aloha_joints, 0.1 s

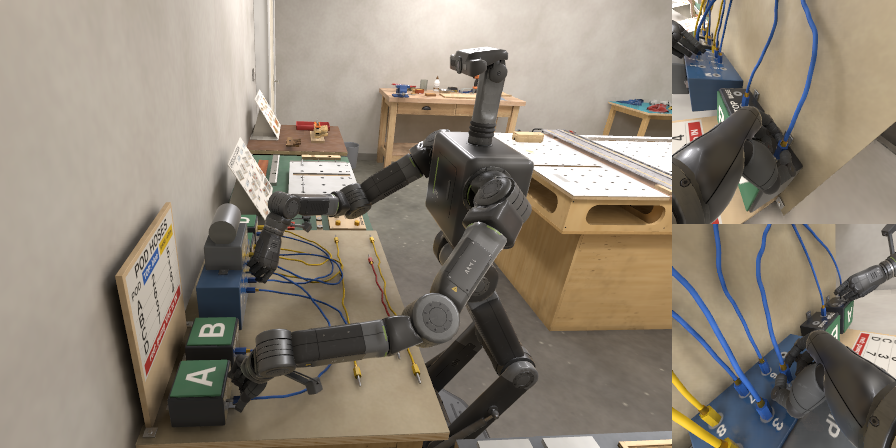R joints 52 6 -46 71 43 -72 -74, 591 2 94, 59 -19 -79, -16 93 -34, 2, tips 21 34 106, 19 58 108, 7 45 62, -11 43 56, -22 42 51. L joints 47 39 -30 49 79 -70 -123, 596 411 32, 54 17 -82, 8 96 25, 3, tips 19 -34 105, 18 -58 107, 7 -46 62, -10 -44 55, -22 -42 51. Torso joints 384. Base. Camera 484 1093 784, -10 -90 -43, -99 9 5
[0.826, 0.680, -0.521, 0.847, 1.374, -1.216, -2.144, 0.03, 0.019, -0.034, 0.105, 0.018, -0.058, 0.107, 0.007, -0.046, 0.062, -0.010, -0.044, 0.055, -0.022, -0.042, 0.051, 0.907, 0.107, -0.809, 1.240, 0.747, -1.257, -1.294, 0.02, 0.021, 0.034, 0.106, 0.019, 0.058, 0.108, 0.007, 0.045, 0.062, -0.011, 0.043, 0.056, -0.022, 0.042, 0.051, 0.384, 0.000, 0.000, 0.000]

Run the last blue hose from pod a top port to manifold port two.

[0.729, 0.713, -0.463, 0.958, 1.411, -1.117, -2.212, 0.00, 0.020, -0.050, 0.097, 0.021, -0.042, 0.096, 0.007, -0.045, 0.062, -0.010, -0.044, 0.055, -0.022, -0.042, 0.051, 0.868, 0.140, -0.825, 1.318, 0.686, -1.186, -1.297, 0.00, 0.020, 0.050, 0.099, 0.023, 0.042, 0.097, 0.007, 0.045, 0.062, -0.010, 0.043, 0.055, -0.022, 0.042, 0.051, 0.384, 0.000, 0.000, 0.000]
